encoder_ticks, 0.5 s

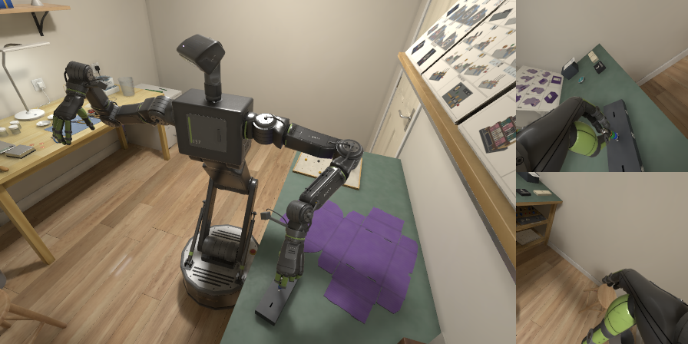R joints -25 68 82 129 93 -110 18, 255 -440 342, 0 0 -100, 100 0 0, 96, tips 15 -12 123, 21 106 124, 4 106 125, -13 107 122, -28 104 102. L joints 74 83 -91 112 56 -45 44, 452 393 95, 0 1 -100, -100 0 0, 5, tips 16 -38 123, 24 -57 125, 5 -58 124, -10 -41 57, -22 -41 52. Torso joints 448. Base. Camera 904 384 835, -78 -16 -60, -25 97 6
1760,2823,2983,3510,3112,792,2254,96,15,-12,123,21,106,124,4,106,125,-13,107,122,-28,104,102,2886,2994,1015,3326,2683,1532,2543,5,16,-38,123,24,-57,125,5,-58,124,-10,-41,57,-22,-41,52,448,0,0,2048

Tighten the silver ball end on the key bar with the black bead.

1760,2823,2983,3511,3111,792,2254,96,15,-12,123,21,106,124,4,106,125,-13,107,122,-28,104,102,2877,2976,1041,3159,3230,1573,1688,0,15,-46,121,23,-52,123,6,-55,122,-10,-44,56,-22,-42,51,448,0,0,2048
